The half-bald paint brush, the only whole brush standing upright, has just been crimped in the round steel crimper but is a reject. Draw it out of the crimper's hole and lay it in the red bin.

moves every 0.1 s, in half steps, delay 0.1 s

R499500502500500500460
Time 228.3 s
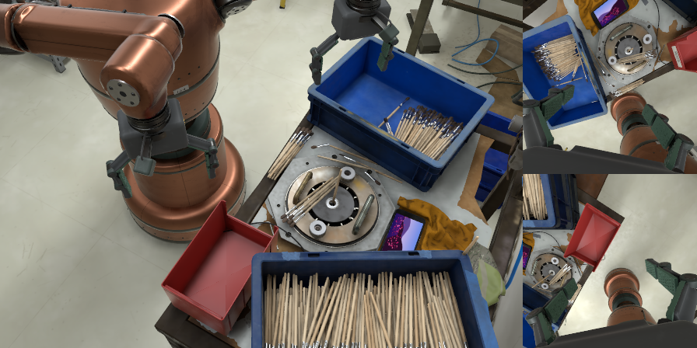C555 R456678367500600500404500474138e383629417 L544683439500600500404500474138e561645522

R505502503499496497460
R514506508497492494460
R531512515494484490460 L497498501
R549518522490476485460
R563526530488468480460
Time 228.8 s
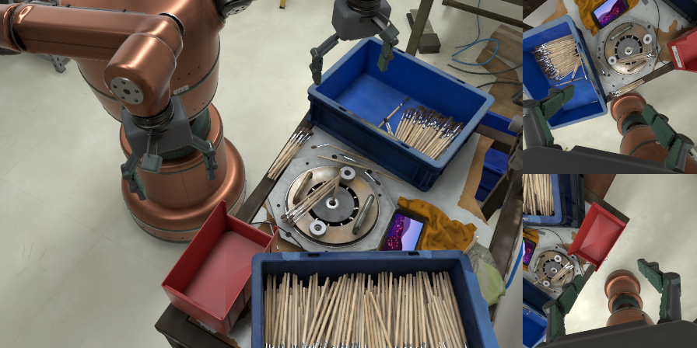C555 R459680369504600498406503467111e382629417 L544683439500600500404500474138e561645522

R571532532486464476460e475502491
R574536536486464476460e477504492
R575536534486464476460e482508490
R577540538487462474463e487514486
R580542537487462474500
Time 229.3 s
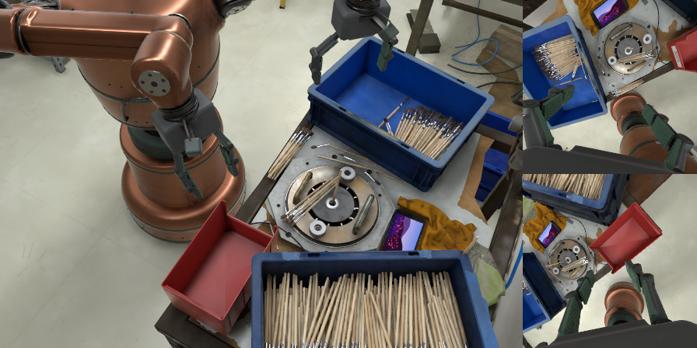C555 R475688376522597491419513442065e378630415 L544683439500600500404500474138e561645522

R578546536487462474500 L500500500
R577544538487464474500
R577546538487464474500
R577546538487464474500e507534479
R577550535486462476500e512538479
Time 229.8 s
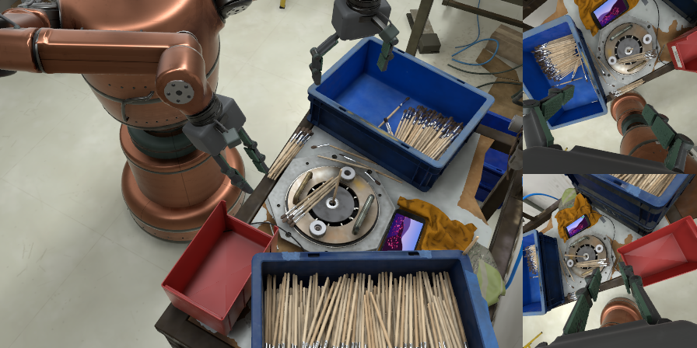C555 R493698385543590490443519420042e377636411 L544683439500600500404500474138e561645522

R575548534486462476500e514542478
R572550535486462476500e515548476
R569548533487464474500e515550476
R567550532487462474500e513558475
R564548528487462474500e518560476
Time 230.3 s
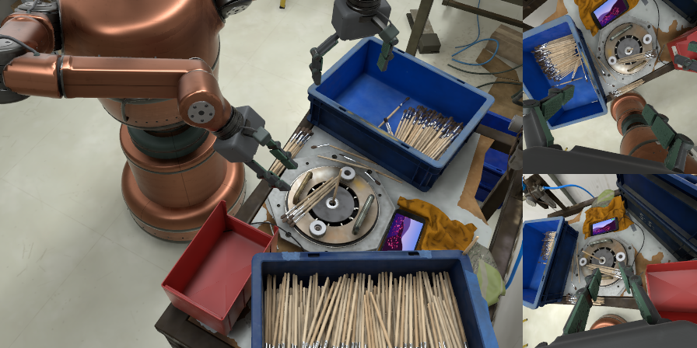C555 R510709393560580496472517406042e381646406 L544683439500600500404500474138e561645522

R561548526487462474500e520566477
R557544525485464473500e515572476
R551542523486464476500e517578477
R548542520486464476500e516584479
R543536517486464476500e517586482
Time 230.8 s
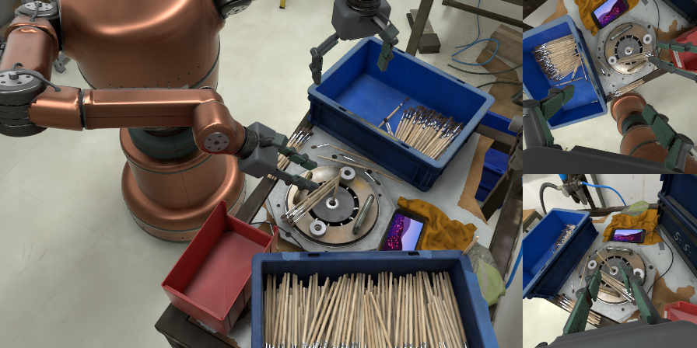C555 R523719398573567508503509400042e385661401 L544683439500600500404500474138e561645522

R537536516486466476500e513592484
R528526511489470478500e508582489
R519522506493478484500e508566493
R511512504496486491500
hold
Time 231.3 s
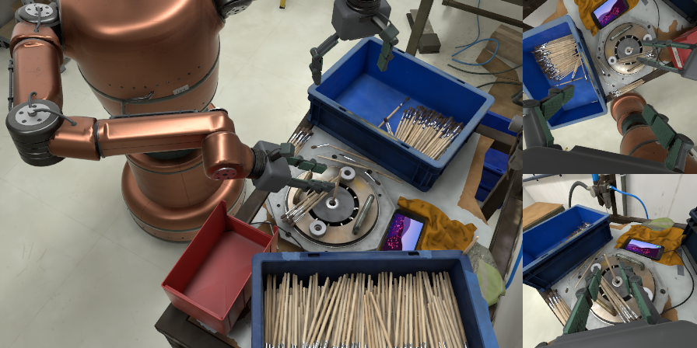C555 R531726401580557521527498404042e389679398 L544683439500600500404500474138e561645522

R502498501499498497500
R499500502
hold
R499500502500500500496
R502500501
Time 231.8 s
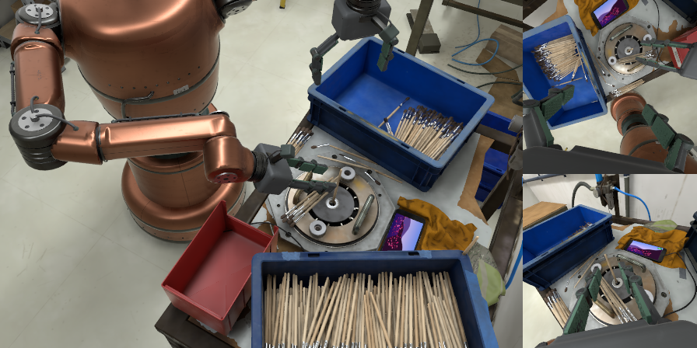C555 R531727401580556522529497404042e389682397 L544683439500600500404500474138e561645522

R507502504500500500494
R518510505
R528518511497500501497
R533522511
R533520511497500501468
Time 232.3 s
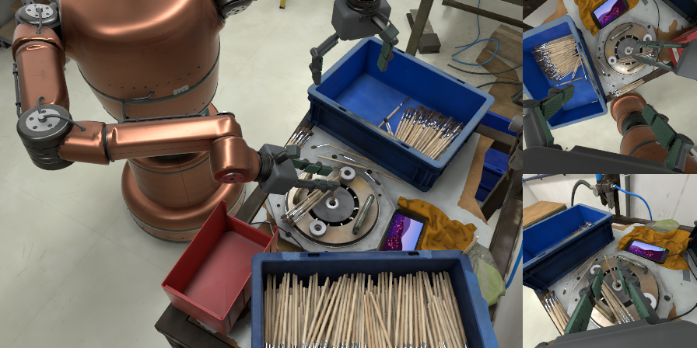C555 R535729403580556522529496404032e392683398 L544683439500600500404500474138e561645522

R526516507
R516510504
R508504502498502499500
R502502501
hold
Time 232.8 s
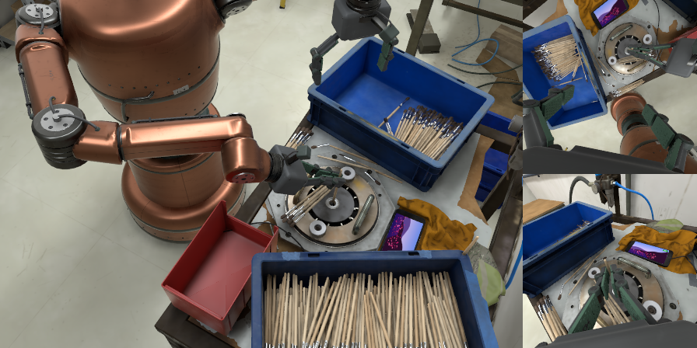C555 R539732404580556521529495404006e398685400 L544683439500600500404500474138e561645522

hold
R501494503
R501484503
R501464503e501478503
R502442505e501468503
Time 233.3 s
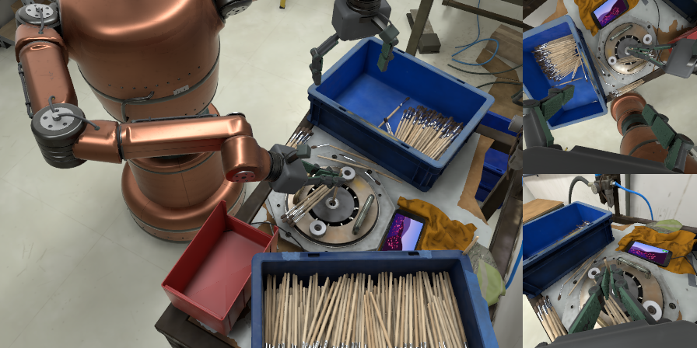C555 R539731404580556521528495404005e397685400 L544683439500600500404500474138e561646522

R502420505e502454505
R502406505e503450506
R499390502497496505500e507440513
R492386498492494510500e514436517
R482396492487490520500e525432525
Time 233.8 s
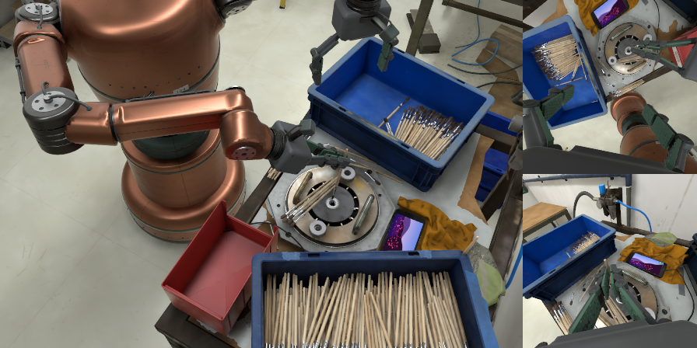C555 R540711405579558521529494405005e398675402 L544683439500600500404500474138e561645522

R471416486480486528500e532426533
R459434480475482534500e534434537
R448448474474482536500e533436539
R440462467474482536500
R433474461475482537500
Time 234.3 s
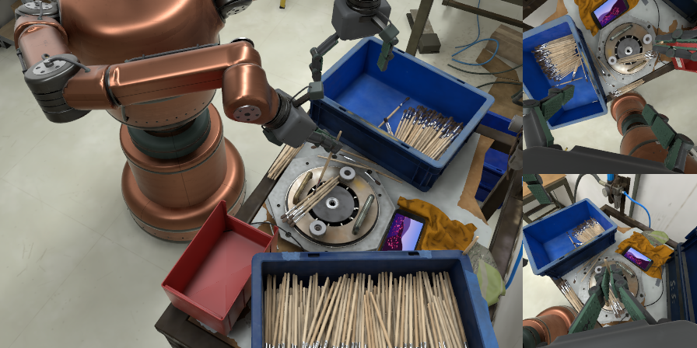C555 R532694401562577518542487410005e404660408 L544683439500600500404500474138e561645522

R428486456474482536500
R424494456474482536500
R421506452474484536500e512474520
R418514450474484536500e507474516
R419524449474482536500
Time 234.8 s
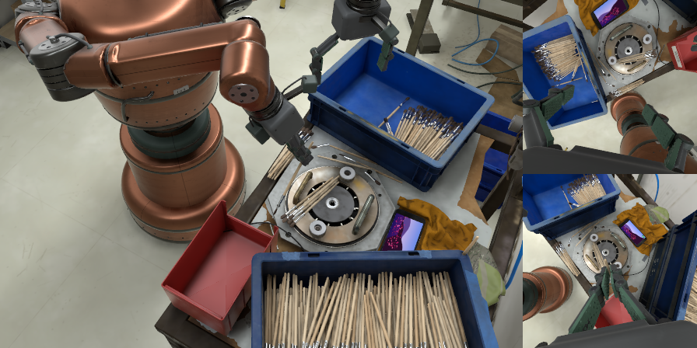C555 R515692391537592508558484420005e408652414 L544683439500600500404500474138e561645522

R417530448474482536500
R420540450474482536500
R424546451474484536500
R430552457474482536500e497502496
R435556460474482536500e502502496
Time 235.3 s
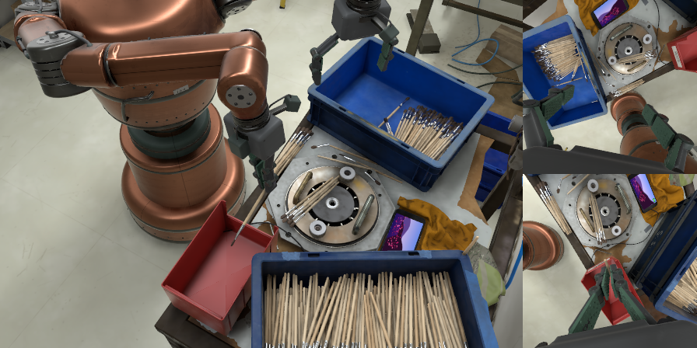C555 R497700379511599492573486433005e407650414 L544683439500600500404500474138e561645522

R442560464474482536500
R450562470474484536500
R462564477475484534500
R473562483476484530500
R484552491482486524500
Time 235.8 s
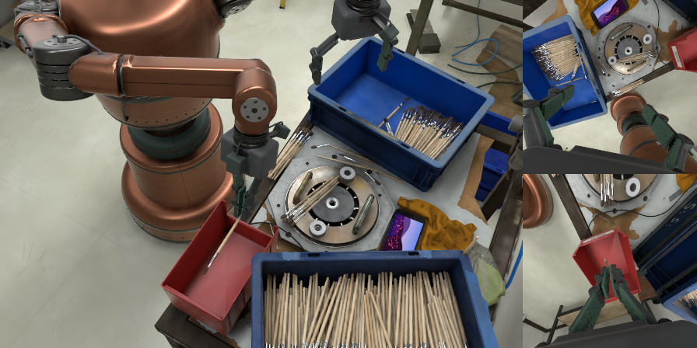C555 R486714372487595472584495445005e407652413 L544683439500600500404500474138e561645522

R491536495486490517500
R496520500
hold
R498500499499500502500
hold
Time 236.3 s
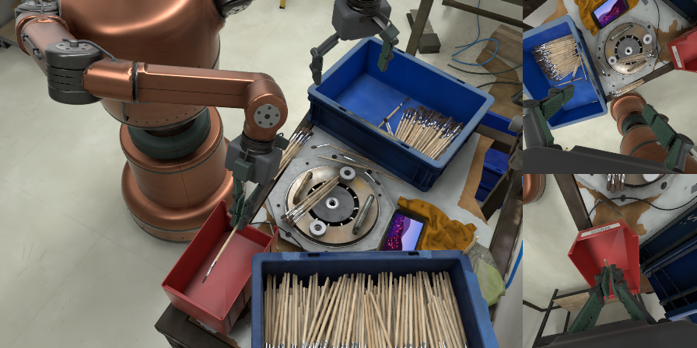C555 R485720371479591463587500451005e411655414 L544683439500600500404500474138e561645522

hold
R499512502e500500500
R498530504e499506497
R496556503e497522489
R496578500e499532486
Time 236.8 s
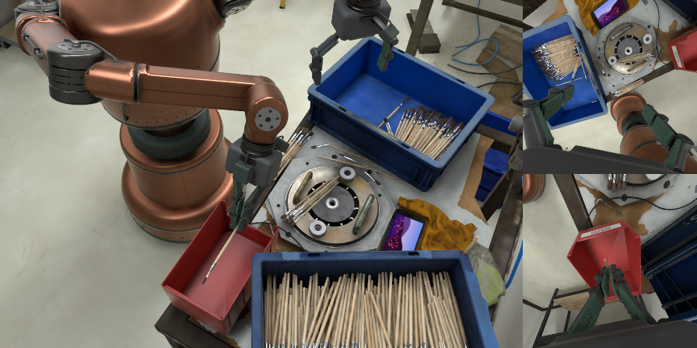C555 R485723371479590463587500451005e411656414 L544683439500600500404500474138e561645522

R493596496
R494600494
R494594494499500497500
R495584493
R495566493
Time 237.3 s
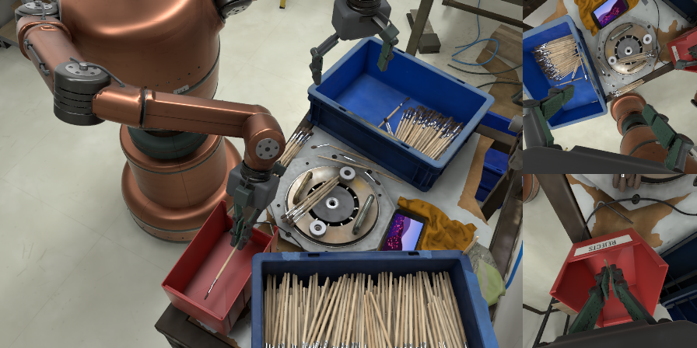C555 R483744370479590463587500450005e411665411 L544683439500600500404500474138e561645522

R496550495e503524495
R496530498
R498518499
hold
hold
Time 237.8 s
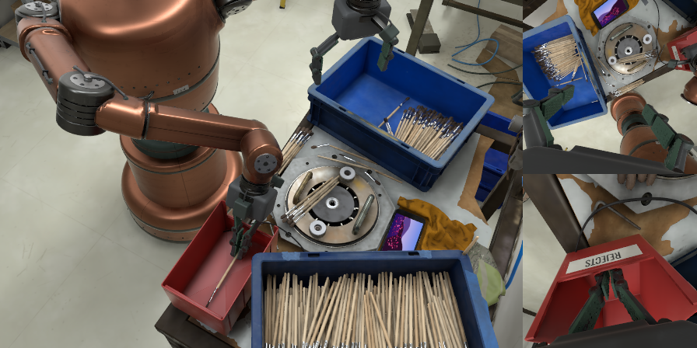C555 R483754369479590463587500450005e411671409 L544683439500600500404500474138e561645522

hold
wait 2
R499498502500500500520
R499494502
R499488502
R500478500
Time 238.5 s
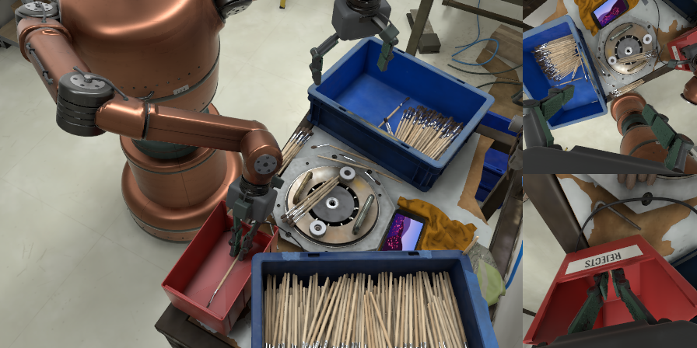C555 R483754369479591463587500450014e411671409 L544683439500600500404500474138e561645522

R499460502
R503438504
R503412511e498450512
R506394519e503438520
R506384531
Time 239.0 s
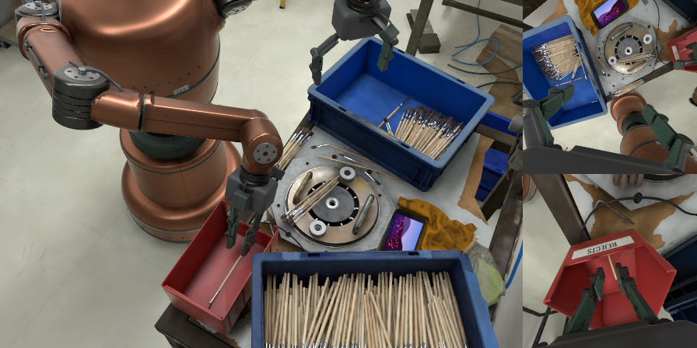C555 R483743370479591463587499450026e410666410 L544683439500600500404500474138e561645522

R505384541499500502539
R500394550
R495406554
R492430548
R491454534502502501500e490464515
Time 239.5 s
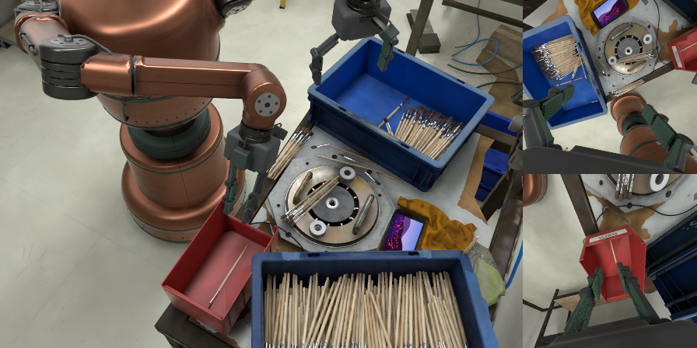C555 R484719379479590462587499451037e409651415 L544683439500600500404500474138e561645522

R492478518e495480509
hold
hold
hold
hold
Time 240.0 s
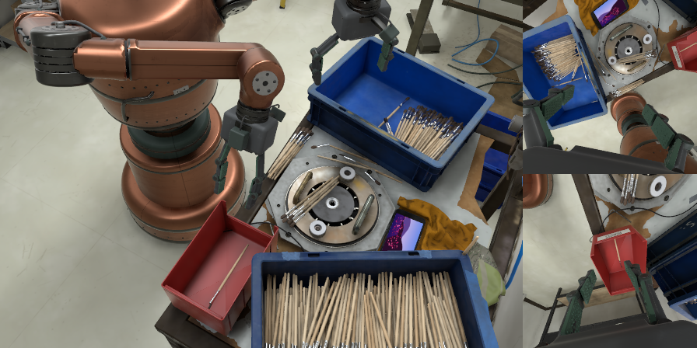C555 R483713384479590463587500450065e407647416 L544683439500600500404500474138e561645522

hold
hold
hold
hold
hold
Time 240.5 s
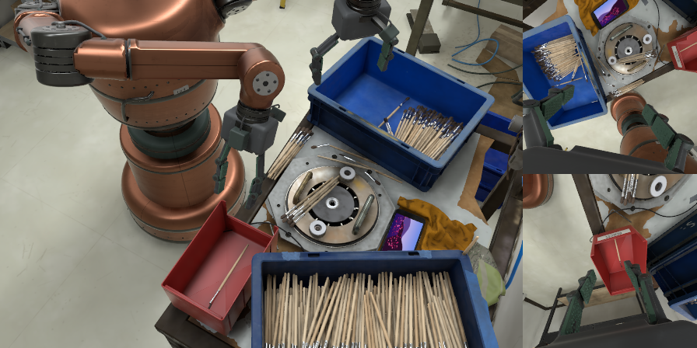C555 R483713384479590463587500450065e408647416 L544683439500600500404500474138e561645522

hold
hold
hold
hold
hold
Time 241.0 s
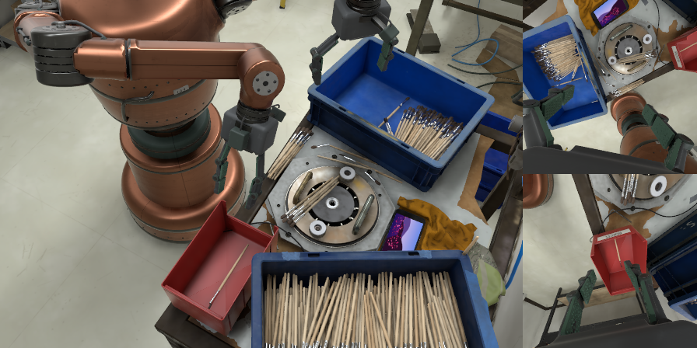C555 R483713384479590463587500450065e408647416 L544683439500600500404500474138e561645522

done
